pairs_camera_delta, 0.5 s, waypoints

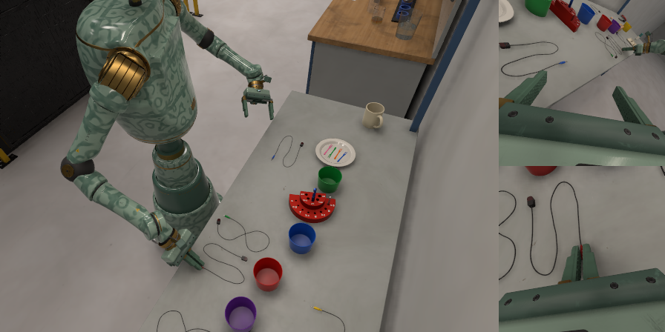R -166 325 1075, 61 69 39, -41 69 -60, 6. L 42 -219 1411, 10 95 -31, -92 -3 -40, 110. Base. Camera 1033, -2 -66 -75

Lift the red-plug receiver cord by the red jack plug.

R: position x=+5 y=-24 z=-25 rotation rx=+0.0 ry=+0.7 rz=+0.1 grip=-5 | L: position x=+0 y=+1 z=+0 | base forward=+0 left=+0 turn_left=+0.0
